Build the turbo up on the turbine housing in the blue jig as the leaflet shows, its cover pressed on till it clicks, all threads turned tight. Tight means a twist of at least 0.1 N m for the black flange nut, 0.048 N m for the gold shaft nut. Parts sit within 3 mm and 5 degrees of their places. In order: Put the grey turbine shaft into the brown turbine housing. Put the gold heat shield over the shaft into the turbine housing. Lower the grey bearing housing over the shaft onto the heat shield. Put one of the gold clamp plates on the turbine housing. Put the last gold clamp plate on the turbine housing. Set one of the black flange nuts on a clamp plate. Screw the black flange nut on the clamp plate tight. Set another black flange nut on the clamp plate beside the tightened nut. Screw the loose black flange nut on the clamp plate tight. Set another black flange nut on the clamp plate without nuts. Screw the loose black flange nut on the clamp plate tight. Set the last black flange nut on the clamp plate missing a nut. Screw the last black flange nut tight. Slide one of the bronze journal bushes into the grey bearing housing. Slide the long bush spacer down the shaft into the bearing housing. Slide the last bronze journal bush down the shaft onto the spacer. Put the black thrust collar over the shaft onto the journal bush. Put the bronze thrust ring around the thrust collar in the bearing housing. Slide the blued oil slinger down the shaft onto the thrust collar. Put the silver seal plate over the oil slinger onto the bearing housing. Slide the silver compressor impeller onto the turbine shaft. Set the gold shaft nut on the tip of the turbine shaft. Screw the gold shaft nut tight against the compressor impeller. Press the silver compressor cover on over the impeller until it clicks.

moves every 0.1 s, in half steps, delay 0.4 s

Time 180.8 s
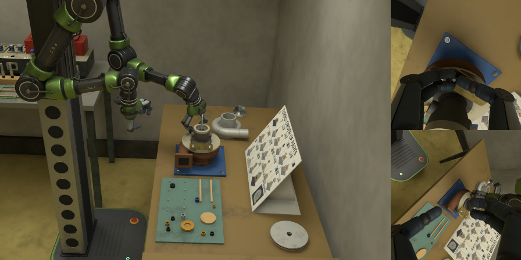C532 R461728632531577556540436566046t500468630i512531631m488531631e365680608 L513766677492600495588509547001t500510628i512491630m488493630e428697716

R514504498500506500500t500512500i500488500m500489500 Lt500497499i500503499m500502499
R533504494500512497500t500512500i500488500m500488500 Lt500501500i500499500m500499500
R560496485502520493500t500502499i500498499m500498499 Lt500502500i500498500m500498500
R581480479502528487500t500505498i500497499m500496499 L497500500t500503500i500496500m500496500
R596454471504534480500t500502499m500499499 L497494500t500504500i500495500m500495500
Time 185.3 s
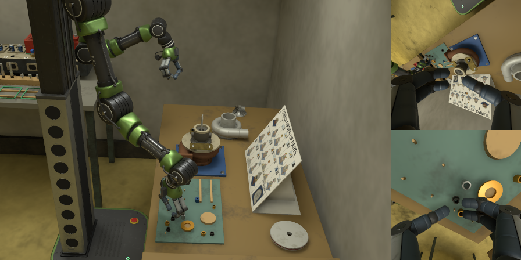C532 R495788561505600495569493428020t500481629i512518631m488518631e440695596 L487714701513581442560540569021t500519629i512482631m488481630e389693721

hold
hold
Rt500499501
hold
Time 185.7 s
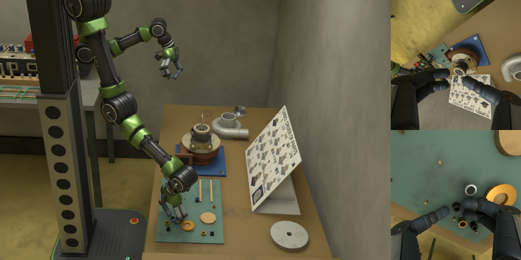C532 R495794561504600495569493428020t500481629i512518631m488518631e444693594 L487714701513581442560540569021t500519629i512482631m488481630e389693721

Rt500503501i500496500m500496500
R499500501t500504501i500495500m500495500
Ri500495500m500495500
Rt500504501i500495500m500495500
Rt500505500i500495500m500495500
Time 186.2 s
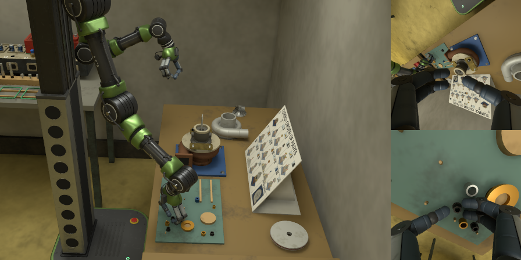C532 R495795561504600495569494428019t500482629i512518631m488518631e444693593 L487714701513581442560540569021t500519629i512482631m488481630e389693721

Ri500495500m500495500
R497498500t500505500i500495500m500495500
Rt500499501i500500499m500495500
R497500500t500501500i500499500m500497500
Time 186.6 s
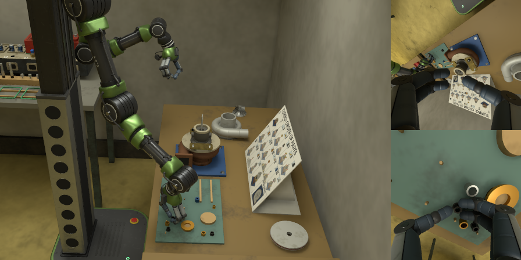C532 R495795561504600495569493428008t500487629i512512631m488512631e444693594 L487714701513581442560540569021t500519629i512482631m488481630e389693721

Rt500502498i500498498m500499498
R499500501i500498499
Rt500502499
hold
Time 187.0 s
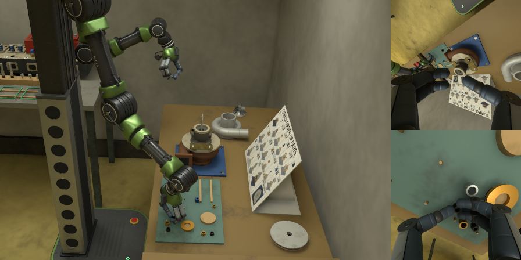C532 R495795561505600495569493428003t500489630i512509631m488509632e444693594 L487714701513581442560540569021t500519629i512482631m488481630e389693721

hold
R499494501
R499488501
R501474501
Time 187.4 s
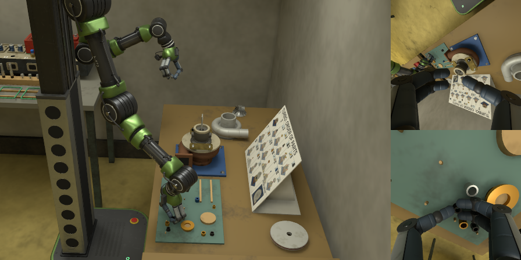C532 R495795561505600495569493428003t500489629i512509631m488509631e444693594 L487714701513581442560540569021t500519629i512482631m488481630e389693721

R507462504499500499500
R525446515497498494500
R546434526493496490500
R561420539489494480500
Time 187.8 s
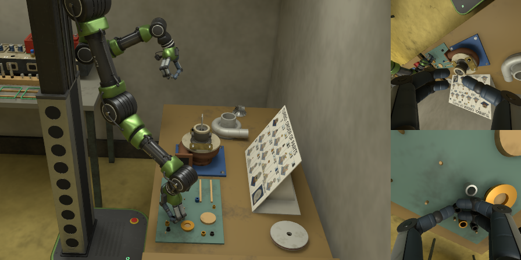C532 R495794561505600495569493428003t500489629i512509631m488509631e443693594 L487714701513581442560540569021t500519629i512482631m488481630e389693721

R568410549485494473500
R570404558484494468500
R574400559486494467500
R579402558490496469500
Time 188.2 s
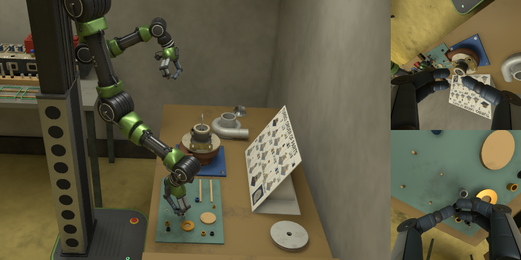C532 R500784564508599493570489429003t500489629i512509631m488509631e440695597 L487714701513581442560540569021t500519629i512482631m488481630e388693721

R583404560493496471500
R584412564497496476500
R582418571499496479500
R573436585503494486500
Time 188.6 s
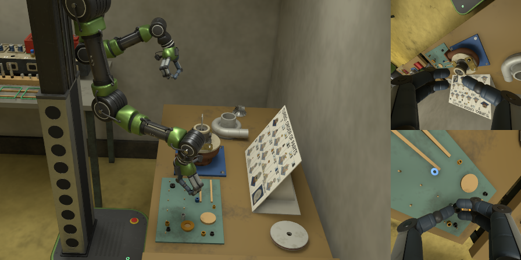C532 R513768573526595484569470434003t500489629i512509631m488509631e433697604 L487714701513581442560540569021t500519629i512482631m488481630e388693721

R563454603506492492500
R552474618507488499500
R545488628508486503500
R542496633508486506500
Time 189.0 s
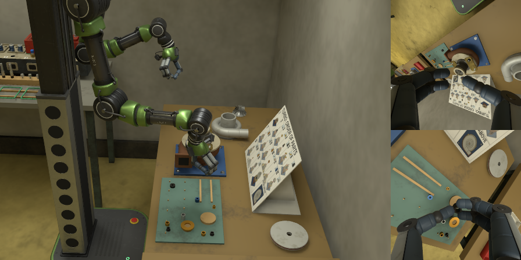C532 R528753584540590482565459436003t500489629i512509631m488509631e434697606 L487714701513581442560540569021t500519629i512482631m488481630e389693721

R540498634508486509500
R540498634508486512500
R540498634507488516500
R540498634505490520500
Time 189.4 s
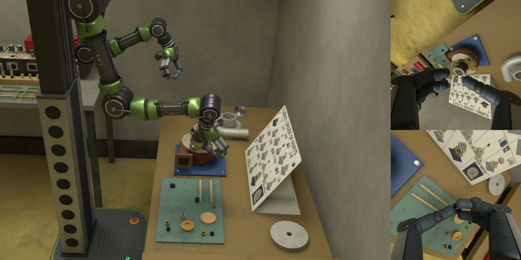C532 R538748604541590489569461439003t500489629i512509631m488509631e440696608 L487714701513581442560540569021t500519629i512482631m488481630e388693721

R539498636503490524500
R529498634502490528500
R514500632500492530500
R481506624500494527500
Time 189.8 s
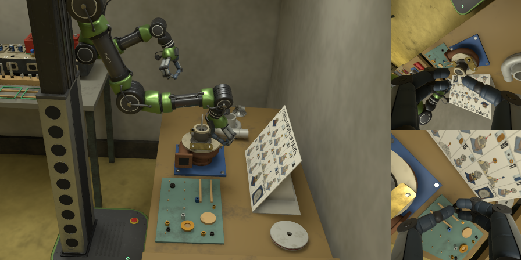C532 R546749628535594495576469443003t500489629i512509631m488509631e451692613 L487714701513581442560540569021t500519629i512482631m488481630e388693721

R451512614499494520500
R423516605501492516500
R412518596501492510500
R418522582501492510500
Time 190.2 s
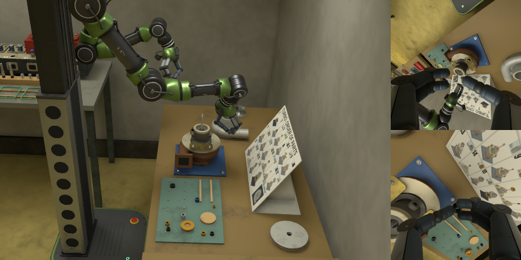C532 R550749651519598497583482447003t500489629i512509631m488509631e469683622 L487714701513581442560540569021t500519629i512482631m488481630e388693721

R434526564500494508500
R460522540
R480518519
R493510504
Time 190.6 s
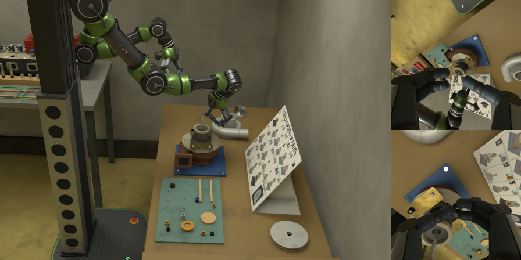C532 R538752670510599497586490450003t500489629i512509631m488509631e469681630 L487714702513580442560540569021t500519629i512482631m488481630e388693721

hold
hold
hold
hold
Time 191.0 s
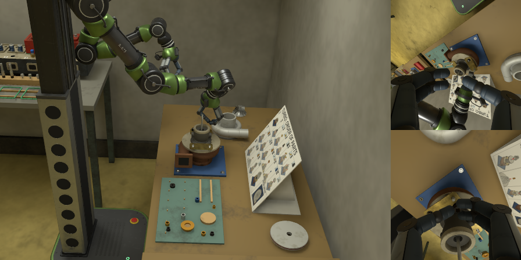C532 R531756677507600496588493452003t500489629i512509631m488509631e466682633 L487714702513580442560540569021t500519629i512482631m488481630e388693721

R497502500
R496506501
R493514501
R492522500
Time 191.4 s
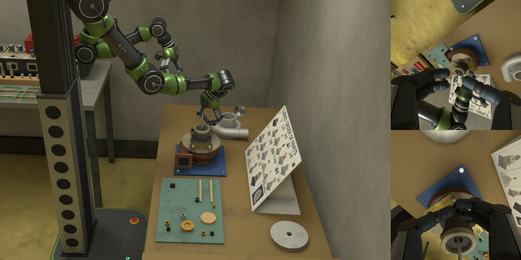C532 R531756676507600497588493452003t500489629i512509631m488509631e466682633 L487714701513580442560540569021t500519629i512482631m488481630e388693721

R492528500
R494528500
R496524498
R499520499
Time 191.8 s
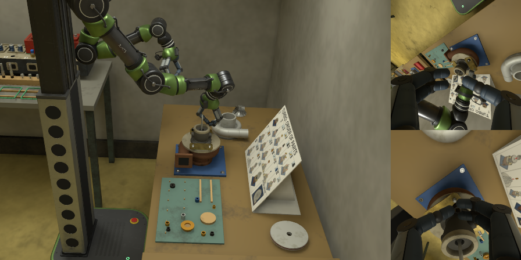C532 R530758677506600497588493452003t500489629i512509631m488509631e466682634 L487714702513580442560540569021t500519629i512482631m488481630e388693721

R499514499
R499510499
hold
hold
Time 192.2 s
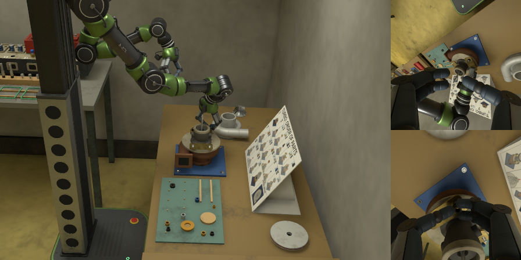C532 R530763677506600497588493452003t500489629i512509631m488509631e467682634 L487714702513580442560540569021t500519629i512482631m488481630e388693721

hold
Rt500502499i500499500m500499500
Rt500501500
Rt500499500i500501500m500501500
